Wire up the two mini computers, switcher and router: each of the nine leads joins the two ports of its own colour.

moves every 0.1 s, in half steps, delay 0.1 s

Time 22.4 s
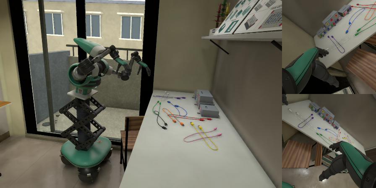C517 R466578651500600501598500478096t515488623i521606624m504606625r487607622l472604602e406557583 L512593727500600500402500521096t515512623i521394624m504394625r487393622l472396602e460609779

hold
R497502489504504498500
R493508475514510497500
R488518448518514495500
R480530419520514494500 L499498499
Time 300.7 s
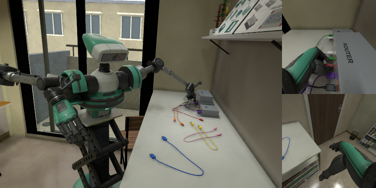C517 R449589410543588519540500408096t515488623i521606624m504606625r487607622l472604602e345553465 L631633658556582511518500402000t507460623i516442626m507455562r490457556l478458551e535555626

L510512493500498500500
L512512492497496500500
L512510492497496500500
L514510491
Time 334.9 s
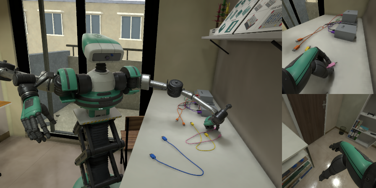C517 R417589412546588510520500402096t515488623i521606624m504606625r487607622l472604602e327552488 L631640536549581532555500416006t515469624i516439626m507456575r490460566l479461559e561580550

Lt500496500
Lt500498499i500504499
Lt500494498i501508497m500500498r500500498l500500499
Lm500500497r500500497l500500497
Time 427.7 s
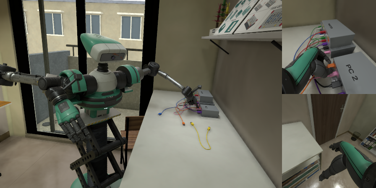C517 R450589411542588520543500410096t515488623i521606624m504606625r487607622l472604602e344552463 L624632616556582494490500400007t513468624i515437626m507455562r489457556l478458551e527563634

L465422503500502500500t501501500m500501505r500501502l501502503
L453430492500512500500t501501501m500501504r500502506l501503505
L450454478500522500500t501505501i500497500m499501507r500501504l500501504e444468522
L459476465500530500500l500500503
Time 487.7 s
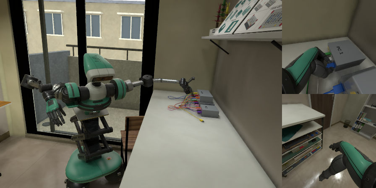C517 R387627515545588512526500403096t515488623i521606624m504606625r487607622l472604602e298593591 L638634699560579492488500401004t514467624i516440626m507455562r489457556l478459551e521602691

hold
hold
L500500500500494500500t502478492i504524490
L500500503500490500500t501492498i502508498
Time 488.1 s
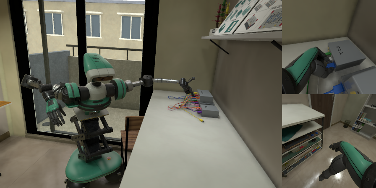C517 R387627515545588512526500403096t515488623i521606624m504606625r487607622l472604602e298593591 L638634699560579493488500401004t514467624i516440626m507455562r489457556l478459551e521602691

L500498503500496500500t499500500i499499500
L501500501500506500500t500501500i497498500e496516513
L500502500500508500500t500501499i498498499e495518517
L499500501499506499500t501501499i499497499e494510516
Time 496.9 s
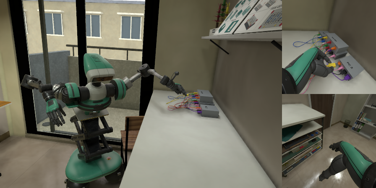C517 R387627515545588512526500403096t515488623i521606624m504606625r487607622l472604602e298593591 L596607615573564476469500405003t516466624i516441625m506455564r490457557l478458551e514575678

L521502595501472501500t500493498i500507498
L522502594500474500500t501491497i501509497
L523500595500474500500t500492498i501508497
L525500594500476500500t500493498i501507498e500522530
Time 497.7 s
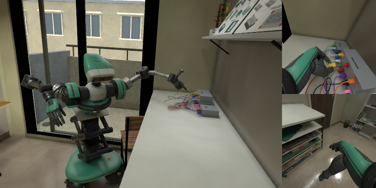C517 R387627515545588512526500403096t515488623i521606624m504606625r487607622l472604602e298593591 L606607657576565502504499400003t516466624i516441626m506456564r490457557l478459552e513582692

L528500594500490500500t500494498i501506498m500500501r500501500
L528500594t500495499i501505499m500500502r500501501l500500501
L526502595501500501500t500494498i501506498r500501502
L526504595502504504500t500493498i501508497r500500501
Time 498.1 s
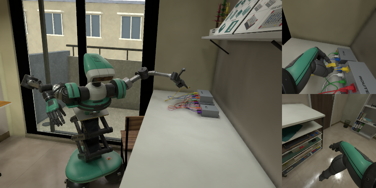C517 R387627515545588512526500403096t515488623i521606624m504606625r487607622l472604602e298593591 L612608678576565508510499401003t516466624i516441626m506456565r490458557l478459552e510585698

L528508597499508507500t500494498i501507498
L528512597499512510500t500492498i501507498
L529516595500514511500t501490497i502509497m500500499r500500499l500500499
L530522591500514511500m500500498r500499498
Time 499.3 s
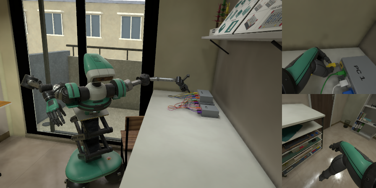C517 R387627515545588512526500403096t515488623i521606624m504606625r487607622l472604602e298593592 L633633723567574498498500400003t516466624i516441625m507456564r490457556l478458551e515602702

Lt500494498i501506498l501500500
Lt499496499i500504499m500500502r500501501l501501501
Lm500501503r500501502l500501502
Lt500495499m500501503r500501502l500501502
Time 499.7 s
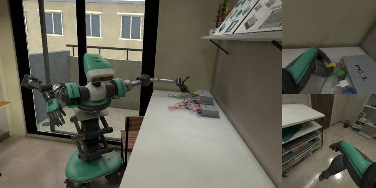C517 R387627515545588512526500403096t515488623i521606624m504606625r487607622l472604602e298593592 L633635723568574498498499400004t516467624i516441625m507455563r490457557l479458551e515603701

hold
L499498499m500500502r500501501l501500501
L499498499
Lr500500501l500500501
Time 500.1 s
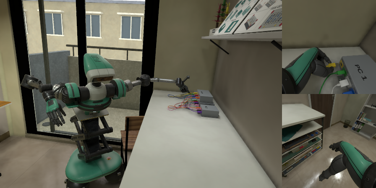C517 R387627515545588512526500403096t515488623i521606624m504606625r487607622l472604602e298593591 L633635723568574498498499400003t516467624i516441625m507456566r490458559l478459553e515603701

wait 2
L504498501500502500500t500493498i501508498
L509498503500504500500m500500499r499500499l501500499
L510500501500504500500t501492498m500500498r499499498
L510500501500504500500i501508497m500500497l500499498
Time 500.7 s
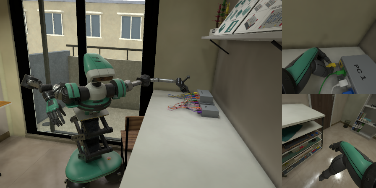C517 R387627515545588512526500403096t515488623i521606624m504606625r487607622l472604602e298593591 L634634723567574497497499400003t516467624i516441626m507456567r490458560l478459554e516603701

Lr500499498
hold
L501498501
hold
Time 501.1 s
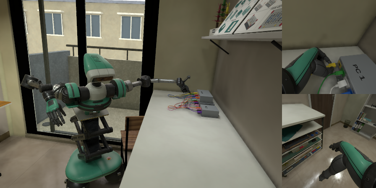C517 R387627515545588512526500403096t515488623i521606624m504606625r487607622l472604602e298593591 L636635723567574496495499400003t516467625i516442625m507456564r490457557l478458552e517605700

L500500500
hold
hold
L503498500500504500500
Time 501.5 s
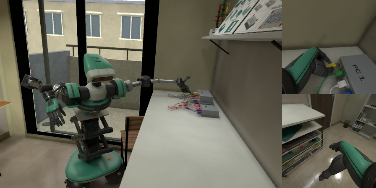C517 R387627515545588512526500403096t515488623i521606624m504606625r487607622l472604602e298593591 L636635723567574496495499400003t516467625i516442625m507456564r490457557l478458552e517605700

L508498500501508499500
L508500500
L506500500
L504500496503500500500
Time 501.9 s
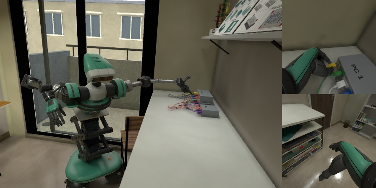C517 R387627515545588512526500403096t515488623i521606624m504606625r487607622l472604602e298593591 L637634723568574494492500400003t516467625i516442625m507456564r490457557l478458552e517606700

L503502494506500500500
L503500497506500500500t500491497i501508497m500499499r500500499l500500499
L503496500501500499500t500489497i501510497
L504496501493500502500t501487496i502512496
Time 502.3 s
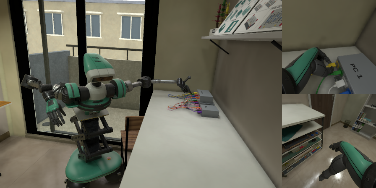C517 R387627515545588512526500403096t515488623i521606624m504606625r487607622l472604602e298593591 L638634722568574497492503400003t516466624i516442625m507455564r490457557l478458552e518607699

L503498506487500502500t501486496i502514495m500500499
L502508504490500502500t502485495i503516494
L503506500t502483494i503517493
L503504497503500500500
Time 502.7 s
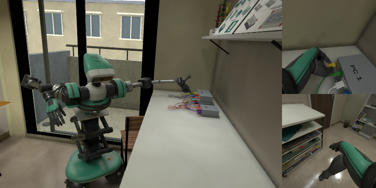C517 R387627515545588512526500403096t515488623i521606624m504606625r487607622l472604602e298593591 L638634723567574492492497400003t515466624i516442625m507455563r490458556l478458551e519609698

L503502494507500498500r500499499
hold
L504500498
hold
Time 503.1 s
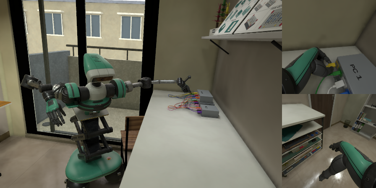C517 R387627515545588512526500403096t515488623i521606624m504606625r487607622l472604602e298593591 L638634722567574494492500400002t515466624i516442625m507455563r490457556l478458551e519608698

hold
L501502499
hold
hold
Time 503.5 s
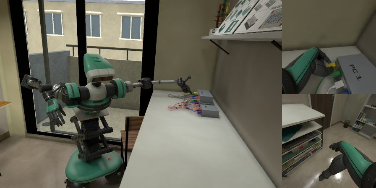C517 R387627515545588512526500403096t515488623i521606624m504606625r487607622l472604602e298593591 L638634722567574494492500400002t515466624i516442625m507455563r490457556l478458551e519609698

L503500497t503480493i503520492
L504500498500498500500t505472488i506528487
L506502497499496499500t505471487i506529486e507508490
L507506495500494497500e504500490
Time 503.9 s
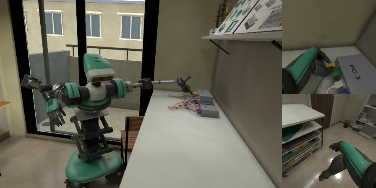C517 R387627515545588512526500403096t515488623i521606624m504606625r487607622l472604602e298593591 L639634722568574495493500400002t515465624i516442625m507455563r490457556l478458551e519610697

L508504494500494494500t505471487i506529485
L508504494500492494500
L508506494498492496500
L511506491498494496500
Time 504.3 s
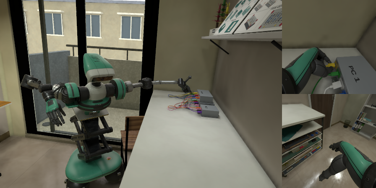C517 R387627515545588512526500403096t515488623i521606624m504606625r487607622l472604602e298593591 L639634722570571499498500400001t514465624i516442625m507455563r490457556l478458551e520609695

L514508491
L514510494
L511508497500500500500
L511506497
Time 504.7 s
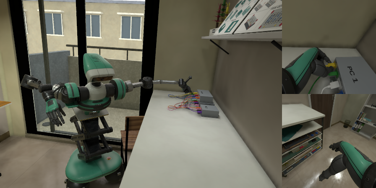C517 R386627515546588512526500403096t515488623i521606624m504606625r487607622l472604602e298593591 L641634721571570500500499400001t514464624i516442625m507455563r490457556l478458551e522607692

L511506497
L511506494t505471487i506529485
hold
L510508495
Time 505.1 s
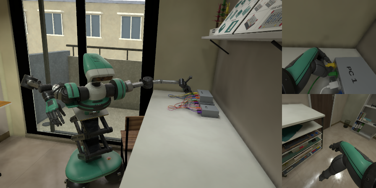C517 R386627515546588512526500403096t515488623i521606624m504606625r487607622l472604602e298593591 L641634720571571500501499400000t512463623i516441625m507455563r490457556l478458551e523606690

hold
hold
L504506501501504499500
L501506501500510500500
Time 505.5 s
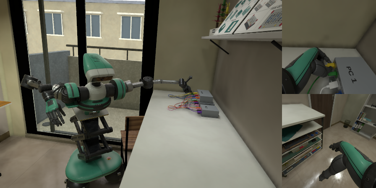C517 R386627515546588512526500403096t515488623i521606624m504606625r487607622l472604602e298593591 L641634720571570500500499400000t512463623i516441625m507455563r490457556l478458551e523606690

L500506500500512500500e489558536
L497502497500512500500e498584520
hold
L500500497
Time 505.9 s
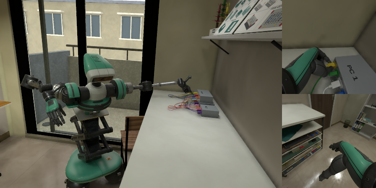C517 R387627515545588512526500403096t515488623i521606624m504606625r487607622l472604602e298593591 L640634721571571494493498400001t514464623i516441625m507455563r490457556l478458551e521616696

L500498497501500499500
hold
hold
L503500494500498500500t503478491i505523490
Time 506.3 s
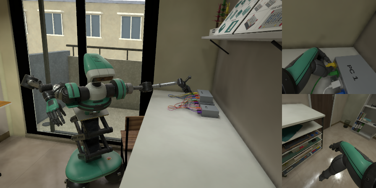C517 R387627515545588512526500403096t515488623i521606624m504606625r487607622l472604602e298593592 L640634721571570495493499400001t514464623i516441625m507455563r490457556l478458551e521618696

L501498496500492500500t501492498i502508498e497444497
Re500500500 L500494500500498500500t500501500i501500500e493448505
L499496501500508500500t500501500i500499500e493474513
L499496504t501502500i500499499e492492512
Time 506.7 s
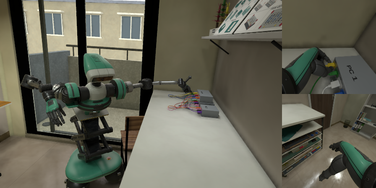C517 R387627515545588512526500403096t515488623i521606624m504606625r487607622l472604602e298593592 L640633721571570496495500400003t513465624i516438626m507455563r490457556l478458551e520610696

L497494506500504500500t501503500i500499499e496494507
L497484503500504500500t501503500i500498500
L494468500500506500500t500503500i499499500
L483444503500508500500t500502500m500501503r500502502l500501502
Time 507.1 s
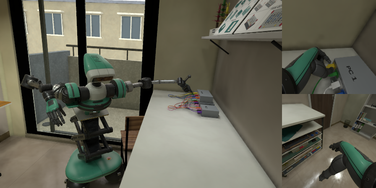C517 R387627515545588512526500403096t515488623i521606624m504606625r487607622l472604602e298593592 L640631722571570493491499400007t514468624i516436625m507455563r490457556l478458551e519609698

L471428508500508500500m500500504r500501504l501502503
L465436508500508500500t501501500m499501508r500503504l501502505
L466458504r500501505l501501503
L472474498500504500500m500499504r500500504
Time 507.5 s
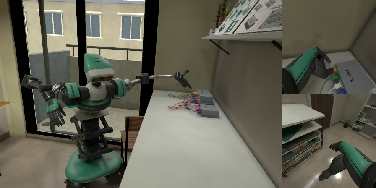C517 R387627515545588512526500403096t515488623i521606624m504606625r487607622l472604602e298593592 L634618723571570489485499401009t514470624i515436625m506456569r490459560l478461555e513599703

L476480497500506500500m500500502r500500504l500500502
L486488498m500500502r500500502
L494496500r500500502
Lm500500502r500500502l501500502
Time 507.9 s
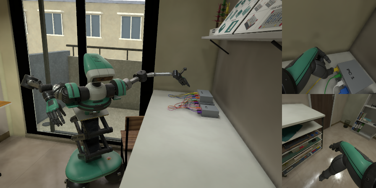C517 R387627515545588512526500403096t515488623i521606624m504606625r487607622l472604602e298593591 L630615723571570487483499402009t515470624i515436625m506456572r490459564l478461557e507594708

hold
hold
Ll500500501
L487496482502496507500t500507501i500493500
L461490451504488520500t500512501i500488500e498484493
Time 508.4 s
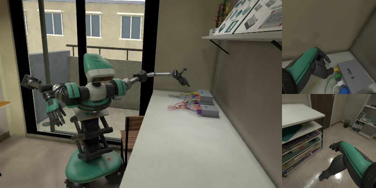C517 R387627515545588512526500403096t515488623i521606624m504606625r487607622l472604602e298593591 L630615723570570487483499402009t515470624i515436625m506456574r490459566l479461559e507594708

L446482426505486527500t500514500i500486500
L448480411504492525500
L458484404502498521500
L469486401501500517500
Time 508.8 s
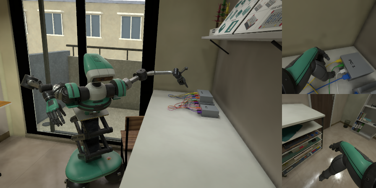C517 R387627515545588512526500403096t515488623i521606624m504606625r487607622l472604602e298593592 L620612709559580494490500400030t515484624i515422625m506456574r490459566l479461560e507590705

L480490422500500511500
L490496461
hold
hold
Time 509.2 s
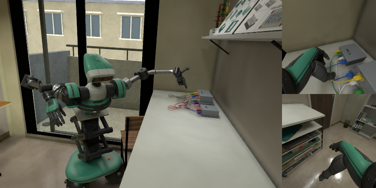C517 R387627515545588512526500403096t515488623i521606624m504606625r487607622l472604602e298593592 L615611693553585496491501400032t515486624i515421625m506456574r490459566l479461560e509587701

hold
hold
hold
hold
